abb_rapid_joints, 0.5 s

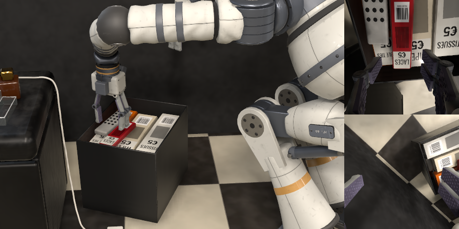R joints 153 17 66 90 106 71 -114, 529 -57 421, 0 0 -100, 0 100 0, 120. L joints 136 45 61 87 91 61 -31, 541 274 284, 0 0 -100, -95 -30 0, 68. Torso joints 47. Camera -546 1223 1075, 59 -65 -48, -75 -66 -1
T_ROB_R: MoveAbsJ [153.0,17.2,65.7,89.7,106.1,71.3,-113.6], vmax, fine, tool0;
T_ROB_R: g_MoveTo 120.0;
T_ROB_L: MoveAbsJ [136.3,44.9,61.3,86.8,91.0,60.8,-30.6], vmax, fine, tool0;
T_ROB_L: g_MoveTo 68.5;
Set_torso [46.9];

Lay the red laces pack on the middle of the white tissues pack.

T_ROB_L: MoveAbsJ [130.5,41.8,60.5,81.1,90.1,56.0,-31.9], vmax, fine, tool0;
T_ROB_L: g_MoveTo 41.5;
